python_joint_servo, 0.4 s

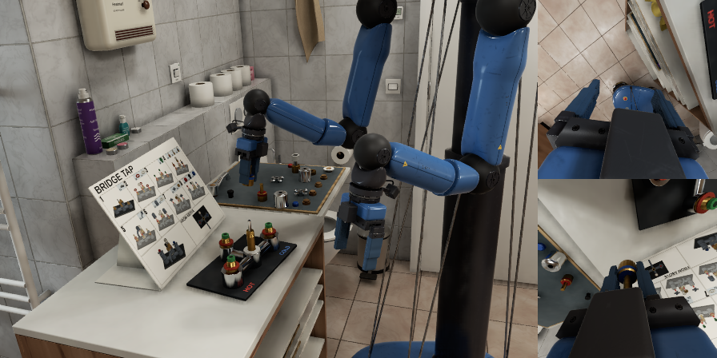R joints 7 8 114 0 -110 -130, 495 -272 1059, 19 -3 -98, 83 54 14, 32. L joints 0 1 117 0 -106 0, 464 215 1032, 20 0 -98, 0 -100 0, 94. Torso joints 836. Base. Camera 1003 980 1564, -39 -85 -36, -90 44 -7
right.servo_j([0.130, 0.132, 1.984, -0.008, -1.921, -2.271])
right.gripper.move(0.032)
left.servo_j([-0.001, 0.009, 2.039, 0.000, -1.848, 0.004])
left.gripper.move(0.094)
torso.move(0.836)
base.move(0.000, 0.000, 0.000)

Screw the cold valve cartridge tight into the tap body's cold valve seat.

right.servo_j([-0.100, 0.175, 1.916, -0.003, -1.909, -2.402])
right.gripper.move(0.022)
left.servo_j([0.000, 0.009, 2.039, 0.001, -1.848, 0.004])
